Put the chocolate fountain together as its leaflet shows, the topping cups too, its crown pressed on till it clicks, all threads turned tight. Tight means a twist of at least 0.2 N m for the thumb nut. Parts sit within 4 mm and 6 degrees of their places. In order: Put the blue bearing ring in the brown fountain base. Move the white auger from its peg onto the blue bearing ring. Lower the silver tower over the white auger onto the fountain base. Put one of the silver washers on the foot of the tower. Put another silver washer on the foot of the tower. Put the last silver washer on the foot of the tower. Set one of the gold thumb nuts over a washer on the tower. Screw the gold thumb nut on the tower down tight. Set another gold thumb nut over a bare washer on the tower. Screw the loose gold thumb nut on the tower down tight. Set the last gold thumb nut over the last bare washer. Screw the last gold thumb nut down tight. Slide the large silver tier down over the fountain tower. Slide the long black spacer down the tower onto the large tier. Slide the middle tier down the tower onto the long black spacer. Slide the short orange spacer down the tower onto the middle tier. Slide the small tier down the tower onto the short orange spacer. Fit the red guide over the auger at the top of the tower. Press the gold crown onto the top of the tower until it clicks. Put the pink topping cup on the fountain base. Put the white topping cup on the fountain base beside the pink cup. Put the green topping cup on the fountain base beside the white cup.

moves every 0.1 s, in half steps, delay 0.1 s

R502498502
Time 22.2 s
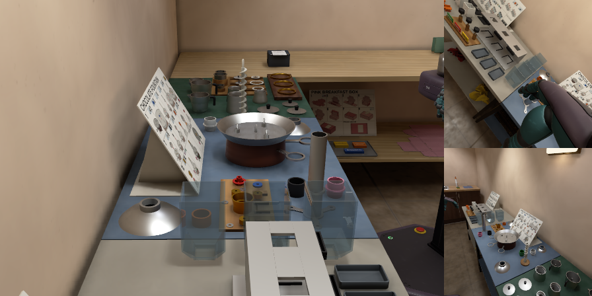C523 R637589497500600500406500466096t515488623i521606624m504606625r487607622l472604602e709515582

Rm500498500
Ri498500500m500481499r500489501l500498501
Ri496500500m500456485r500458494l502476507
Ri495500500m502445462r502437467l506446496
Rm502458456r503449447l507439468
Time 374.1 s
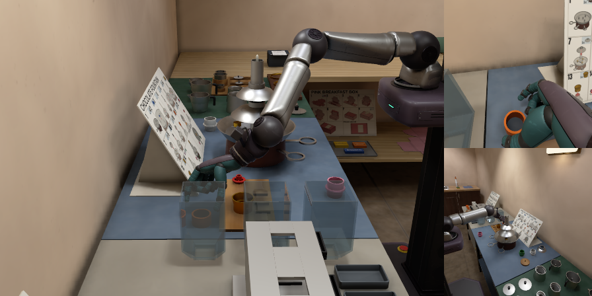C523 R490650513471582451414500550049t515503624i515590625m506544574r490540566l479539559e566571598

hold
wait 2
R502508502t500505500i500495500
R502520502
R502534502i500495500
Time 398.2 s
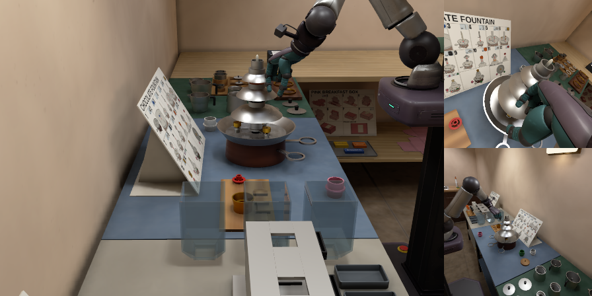C523 R537604582487599492450500587023t515520624i515572625m506543574r490540566l479539560e597514634

R416598425511500484500
R417604433509500485500
R420610440508500489500
R426618449506500491500
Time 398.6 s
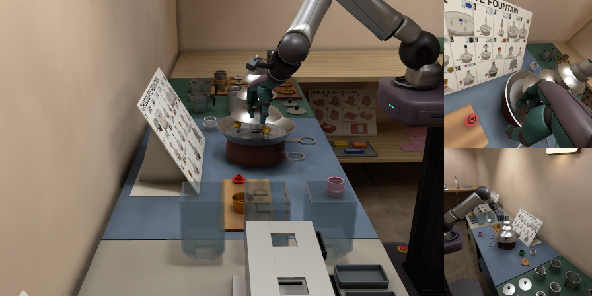C523 R526618572496600497450500587023t515520624i515573625m506543574r490540566l479539560e582527624

R435622457503498493500
R451618470
R467610482500500498500
R483592491
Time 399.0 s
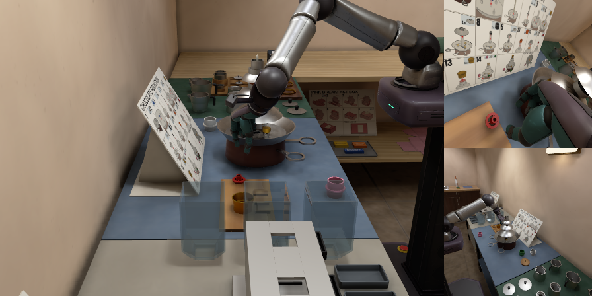C523 R516637565501600500450500587023t515520624i515573625m506543574r490540566l479539560e572544612

R494574497500500502500
R500546500
R502524502
hold
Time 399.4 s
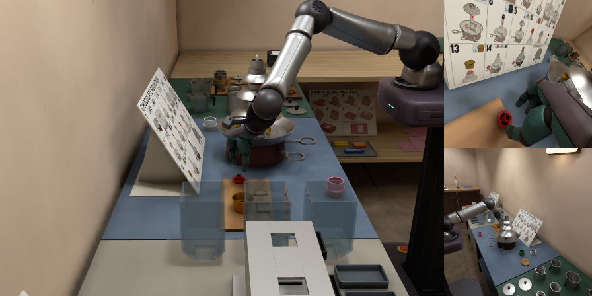C523 R514649564500600500450500587023t515520624i515573625m506543574r490540566l479539560e569553608

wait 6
R502498502
hold
hold
R504506503t500506500i500495500
R504516503
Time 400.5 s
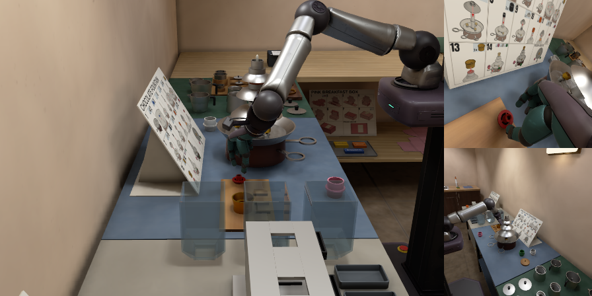C523 R514650564500600500450500587023t515521624i515572625m506543574r490540566l479539560e569553608

R504528503i500495500e492528500
R502536502t500505500i500495500e492530499
R502534502t500504500i500495500
R502526502t500504500i500495500
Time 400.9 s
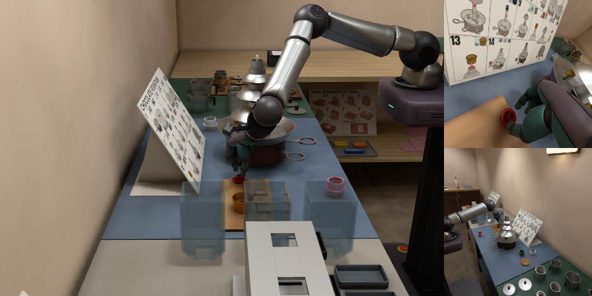C523 R514654564500600500450500587012t515528624i515566625m506543574r490540566l479539560e568556608

R502516500t500504500i501495500
Rt500504500i501495500
Rt500505500i501495500
Rt500502500i500497500
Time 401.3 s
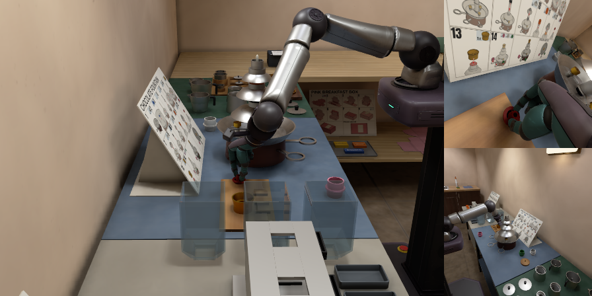C523 R515657564500600500450500587005t515532625i516561626m506543574r490540566l479539560e567558607

Rt500506498i500494498m500500499r500500499
Rt501512495i502488495m500500497r500500497l500500497
R502498502t502517494i503483493l501500497
Ri503485494m500500497r500500497
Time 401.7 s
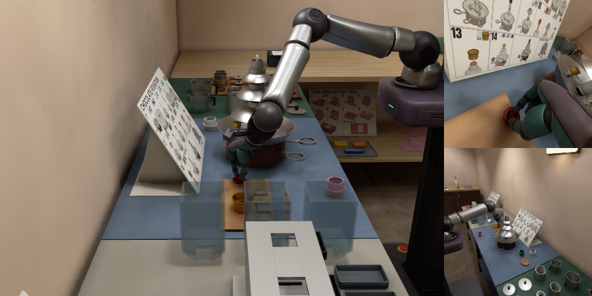C523 R514657564500600500450500587003t515533624i516558625m507544572r490540564l479539557e567559607

Rm500500497r500500497l501501497
R502498502m500500497
Rm500500497r500500497
Rm500500497r500500497l500500498
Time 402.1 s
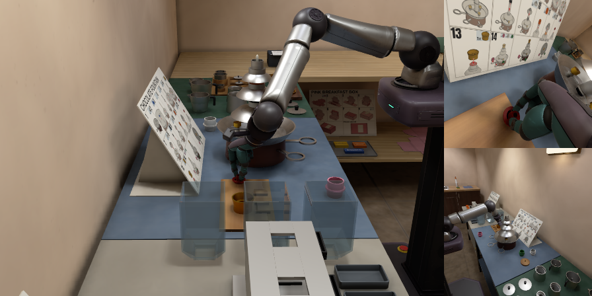C523 R514657564500600500450500587002t515534624i517558625m507544569r490540561l479540555e567558607

R502490502
R502472502m500500497r500501497l500500498
R504448503
R505424505m500500497l500501498
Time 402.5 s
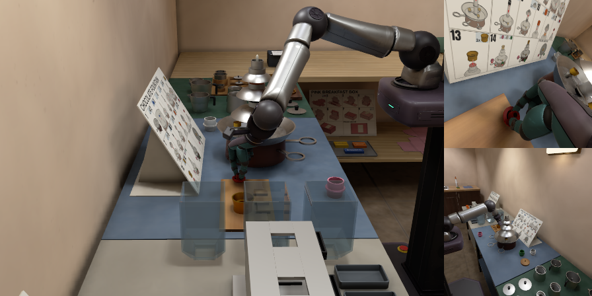C523 R514655565500600500450500587003t515534624i517558625m507544566r490541558l479540553e567558608

R510400510
R514380521t503516495m500501498r499501499l500501499
R520368532
R527362540
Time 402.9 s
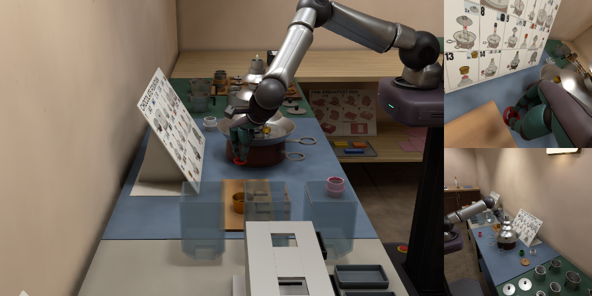C523 R516637567500600500450500587003t515534624i517558625m507545563r490542556l478541551e571545613

R532364549
R532366555
R532368559
R533370565e564422561
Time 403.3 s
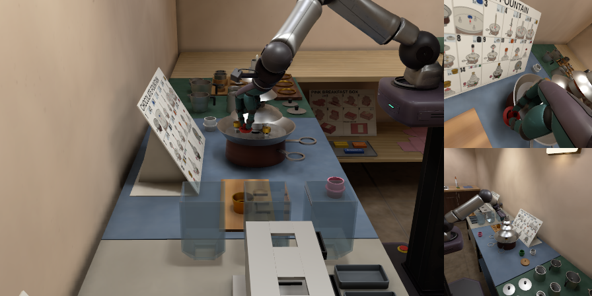C523 R520618574500600500450500587003t515534624i517558625m507545563r490542556l478541551e577533619

R532372569
R531374573
R528376579t504516495r500501499
R527380582
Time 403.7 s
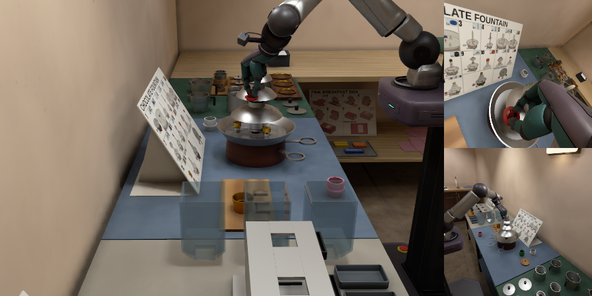C523 R525598584500600500450500587003t515534624i517558625m507545563r490542556l478541551e588521629

R524384588
R521388592
R518396597
R516408599
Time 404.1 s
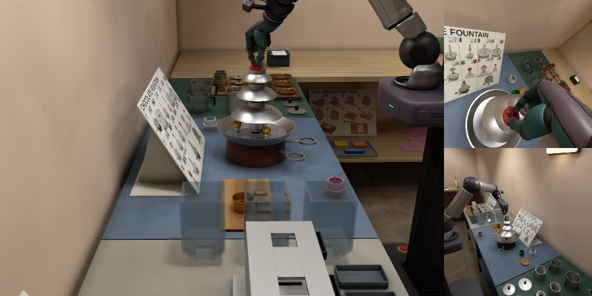C523 R528578600500600500450500587003t516534624i517558625m507545563r490543556l478541551e606509639

R515432592
R512462578
R508496554
R504522531
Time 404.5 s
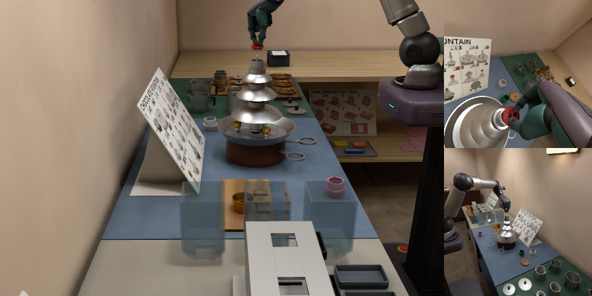C523 R530570613500600500450500587003t516534624i517558625m507545563r490543556l478541551e616505643

R503532517
R503524507
hold
hold
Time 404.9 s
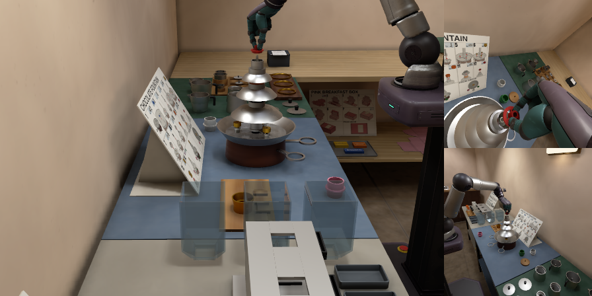C523 R530574615500600500450500587003t516534624i517558625m507545563r490543556l478541551e616505644

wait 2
R502500502
R502502502
R502508502
R502514502
R502524500e486510508
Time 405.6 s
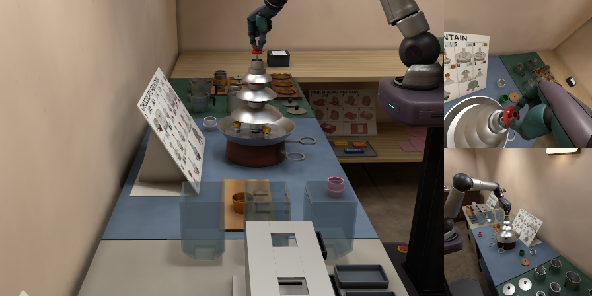C523 R530575615500600500450500587003t516534624i517558625m507545563r490543556l478541551e616505644

R502530500
R502530500
R502526500
R502518500
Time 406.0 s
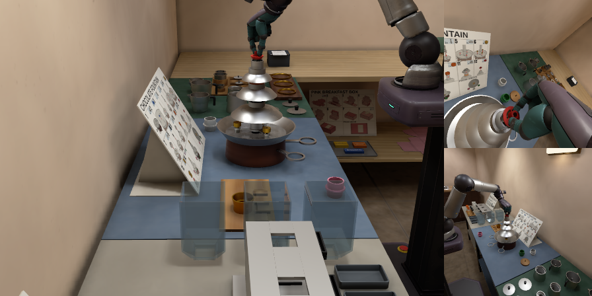C523 R530579615500600500450500587003t516534624i517558625m507545563r490543556l478541551e614507646

hold
hold
hold
Rt503513496i501489496
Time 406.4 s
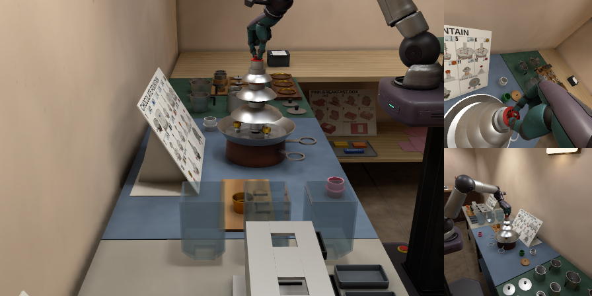C523 R530581615500600500450500587004t516533624i516559625m507545563r490543556l478541551e613507646

Rt501504499i500496499
Rt500499500i500501500
Rt500497500i500503500
Rt500495500i500505500
R504500501
Ri500504500
R504500501t501497500
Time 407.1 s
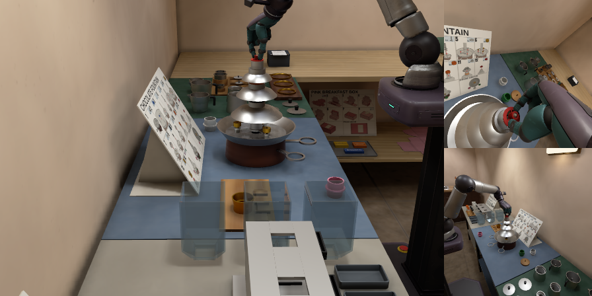C523 R530581615500600500450500587009t515530624i517562625m507545563r490543556l478541551e613507646

R504498501
R502488502
R502476500t500501500
R502466500t499500500m500499503r500499502l500499501
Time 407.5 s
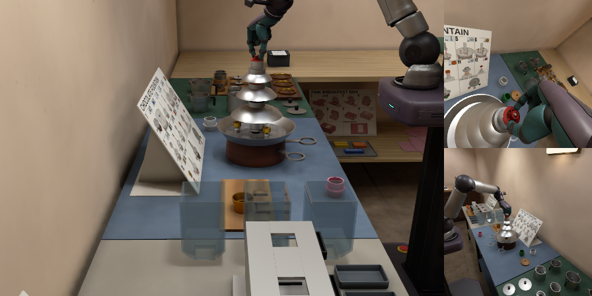C523 R530581615500600500450500587013t516527624i517564625m507545563r490543556l478541551e613507646

R504464501i499501500m500499507r500498506l501497503
R502472500m500499508l501498505
Rm500500506r500499503
Rm500500502r500500505
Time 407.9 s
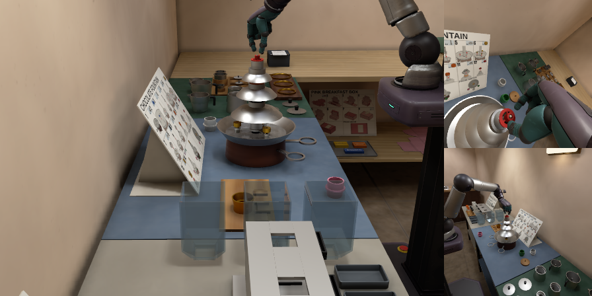C523 R530576615500600500450500587012t515527624i516566625m507543570r490541561l479539555e615506645

Rm500500502l500501503
Ri499501500m499500502r500500504
Rl500500502
Rt500499501i499502501m500500502
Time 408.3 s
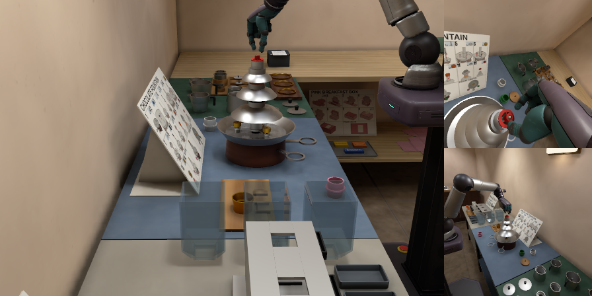C523 R530575615500600500450500587013t515527624i515566625m506543573r490540566l478540558e615506645

Rt499491502i500511502m500500511
Rt499477502i503523502m499514535
Rt500468499i506532499m498542548
Rt501470497i507527497m499554539l501500501
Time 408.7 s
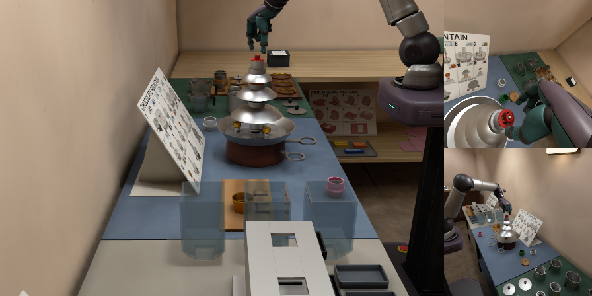C523 R530575615500600500450500587038t514513626i516584627m505548598r490540566l478539558e615506645

Ri506516497m501543518
Rt500491498m502525502
Rm502513499
Rm501508499
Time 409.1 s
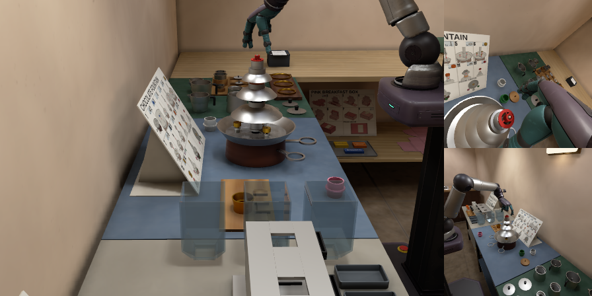C523 R530575615500600500450500587096t515488623i523605624m506601626r490540566l479539559e615506645

hold
R495500495t500511501i500491501m500489500
R481502484
R463510460t500508501i500493501m500495500
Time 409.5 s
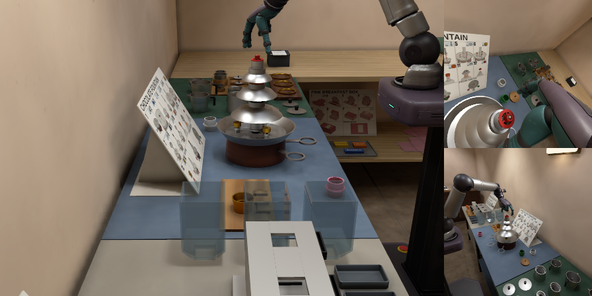C523 R529575614500600500450500587086t515496624i523598625m507597625r490540566l479539559e614506645

R448520429t500501500i500499500m500499500
R443534402t500508501i500495501m500496500r500500499l500500499
R448548384t500502500i500497500m500497500r500499500l500500501
R458560376t500511501i500495501m500496500r500500499l500500499
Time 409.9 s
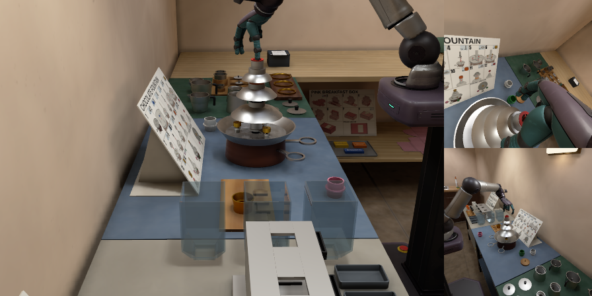C523 R521579603500600500450500587078t515501625i523594626m506594625r490540566l479539559e604511641

R467566374t500497500i500501500m500501500r500500501l500500501
R475572373
R481576374i500502499m500501500
R489578376t500498499
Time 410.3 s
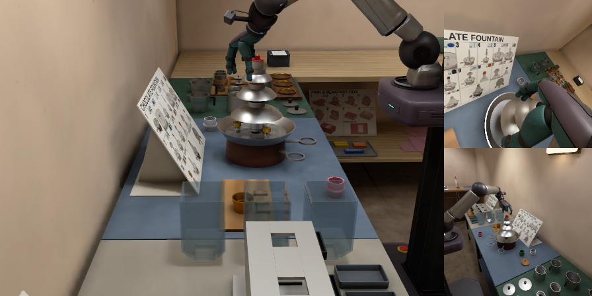C523 R516589583500600500450500587079t515501625i524594626m506594625r490540566l479539560e590519629

R492580378
R496582379r500500499
R498586382
R500588382
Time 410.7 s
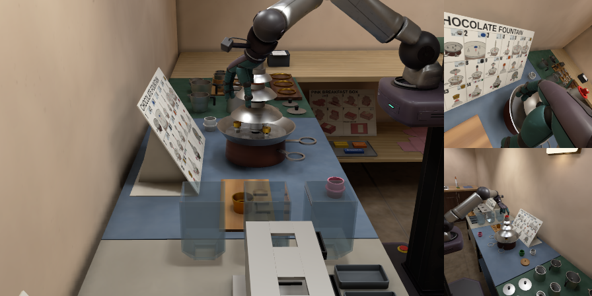C523 R514602564500600500450500587080t515500624i523594625m506594625r490540566l479539560e580529614

R503590385
R505592387
R507594389
R508600394
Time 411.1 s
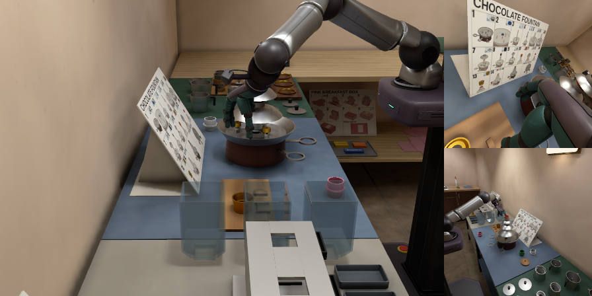C523 R514619543501600500450500587080t515500624i523594625m506594625r490540566l479539560e574545594

R509604398
R510602412
R509596432
R508584459
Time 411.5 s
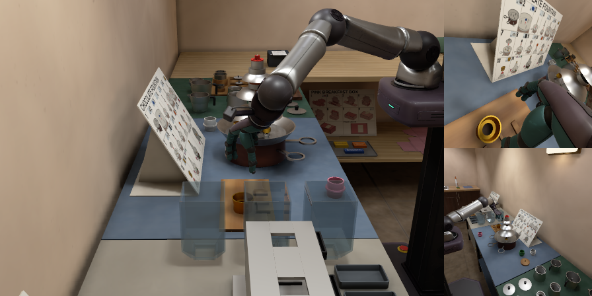C523 R515635528501600500450500587080t515500624i523594625m506594625r490540566l479539560e575559579

R504572480
R503554493
R502532498
hold
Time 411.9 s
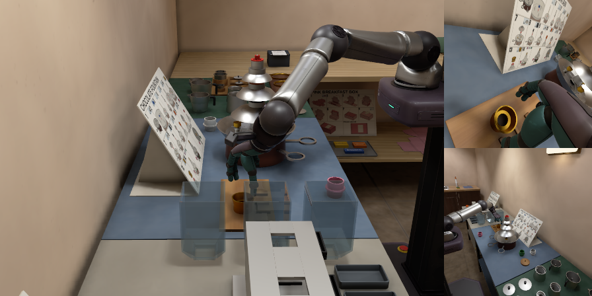C523 R516645525500600500450500587080t515500624i523594625m506594625r490540566l479539560e575566575

hold
hold
hold
R502510502t500506500i500494500m500495500
R502522502
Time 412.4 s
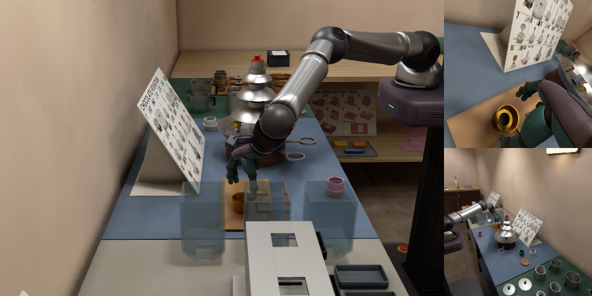C523 R516646525500600500450500587079t515500624i523594625m506594625r490540566l479539560e575567575

R502538502t500506500i500494500m500495500
R502548500t500506500i500494500m500495500
R502544500t500505500i500495500m500495500
R502536502t500505500i500495500m500495500
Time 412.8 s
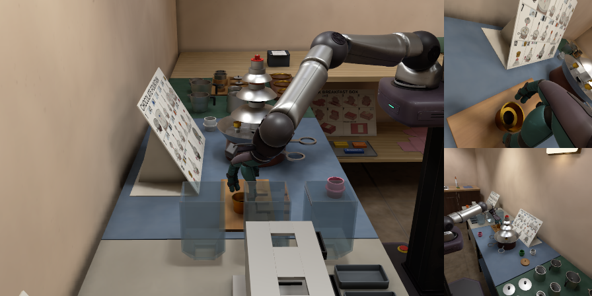C523 R516653525500600500450500587062t515509624i523585625m506586625r490540566l479539560e575571573

R502520502t500505500i500495500m500495500
Rt500504500i500495500m500495500
Rt500504500i500495500m500495500
Rt500504500i500495500m500495500
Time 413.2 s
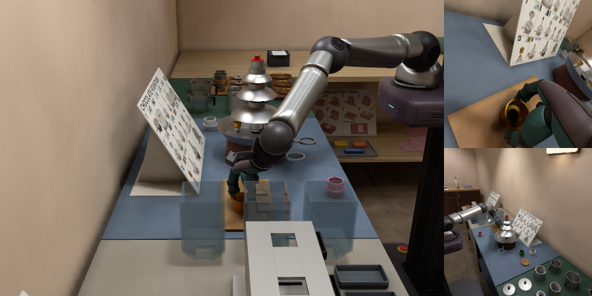C523 R516656525500600500450500587052t515513624i523579625m506581625r490540566l479539560e575573573

Rt500504500i500495500m500495500
Rt500499500i501500500m500495500
Rt500501500i500499500m500499500
Rt501514498i499494499m500494498r500500499l500500498
Rt502529494i499487498m500489496r500500497
Rt503537490i498483497m499484495l501500497
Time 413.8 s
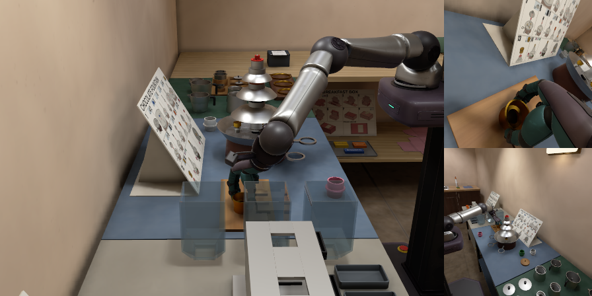C523 R516656525500600500450500587045t515516624i524576625m506576625r490540565l478539559e575573573

Rt503534490i498483496m499484495r500500497
Rt503535489i498481495m499481494r500500497l501501497
R502488502
R504472503r500500497l500500498
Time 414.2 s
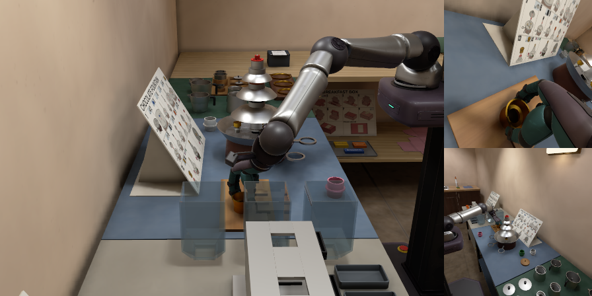C523 R516656525500600500450500587043t515518624i523575625m506576625r490540562l479540556e575573573

R504446509i498481496r500501497l500500498
R506422520
R509402536500502500500r500501498l500501498
R513388559500506500500
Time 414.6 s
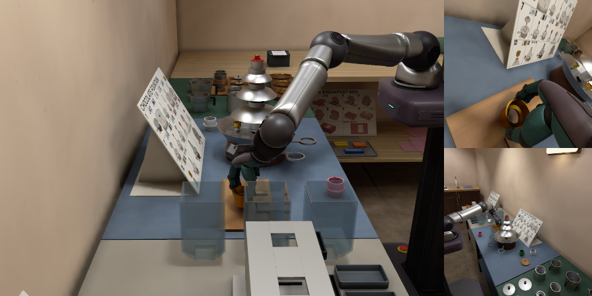C523 R516650526500600500450500587043t515518624i524575625m506575625r490541559l479540553e574568575

R518382577500508500500t502535489r500501498l500501498
R521380592500508500500
R524382598500508500500
R525386602500510500500r499501499
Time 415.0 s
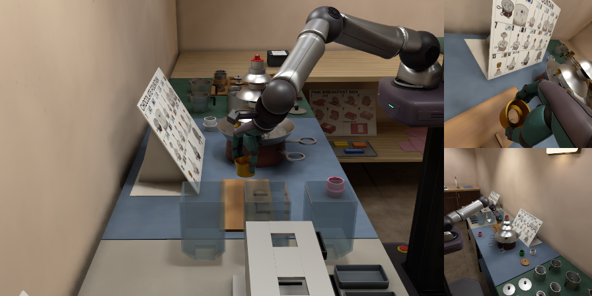C523 R518632536500600500453500588043t515518624i524575625m506575625r490542557l478541551e573553587

R527388605500510498500e518414599
R527390607500510498500
R526392609500510498500
R524394608500510500500
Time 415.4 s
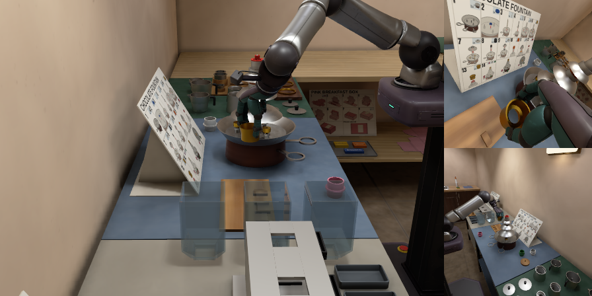C523 R522612554500600500458500591043t515518624i524575625m506575625r490542556l478541551e577534607

R524396610500508500500
R524396612500508500500
R523398614500508498500
R523400616500510498500
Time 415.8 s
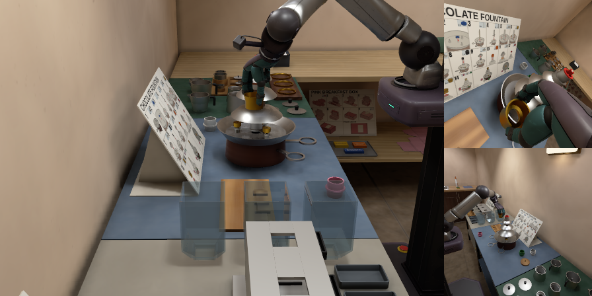C523 R525598569499600499462500592043t515518624i524575625m506575625r490542556l478541551e583525618

R521404618500510498500
R520406620500510500500
R518408621502510500500
R517412625502510500500
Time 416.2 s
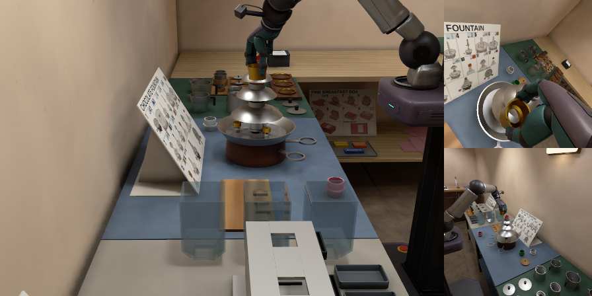C523 R528581590500600499467501595043t515518624i524575625m506575625r490542556l478541551e598512632

R514426623502510500500
R509444614500510500500e559478546
R505470593
R502500564
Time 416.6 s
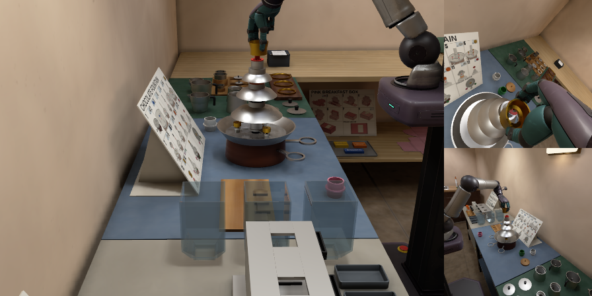C523 R530570608500600500473500596043t515518624i524575625m506575625r490542556l478541551e608508640

R504526535
R503542515
R503540507
R502526502
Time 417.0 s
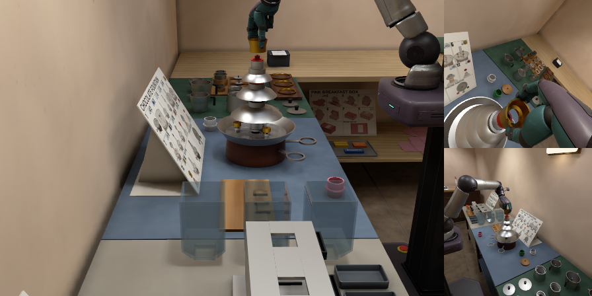C523 R530573614500600500473500596043t515518624i524575625m506575625r490542556l478541551e609508642

R502512502500502500500
R502502500
hold
R502498500500500500500
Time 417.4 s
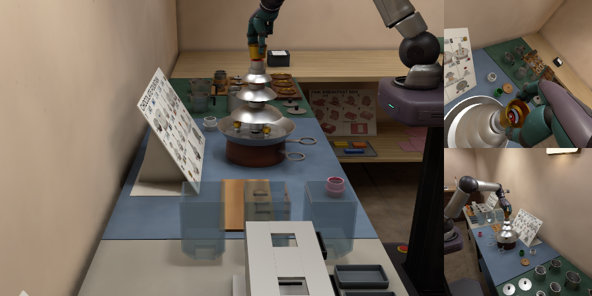C523 R530576615500600500474500597043t515518624i524575625m506575625r490542556l478541551e608509643

hold
R502500500
R500500500502500502500
R500502498
R500504498
R502506500500500502500
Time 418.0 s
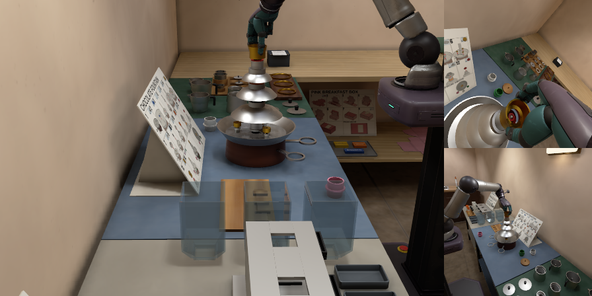C523 R529577614499600500474500597043t515518624i524575625m506575625r490542556l478541551e608509642

R504510501
R504514503
R504514501
R502510502
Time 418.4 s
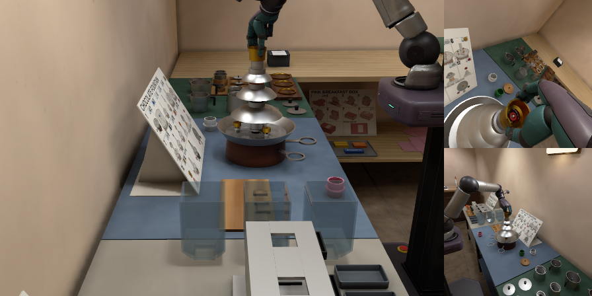C523 R529579614499600500474499597043t515518624i524575625m506575625r490542556l478541551e608509643

hold
hold
hold
R502504500t503537488i498480495r500501500
R502510500t503539487i498479495m500481494
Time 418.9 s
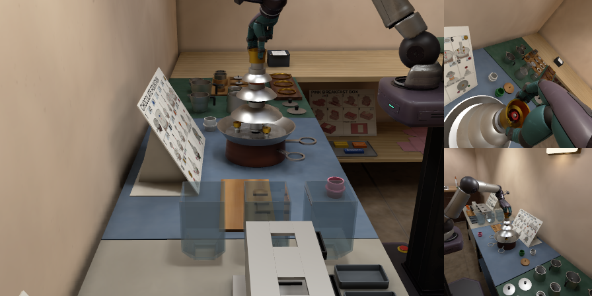C523 R529580614499600500474499597043t515518624i524575625m506575625r490542556l478541551e607509643

R502514500
R502514500t504539487m500480494
R502512502
R502514502
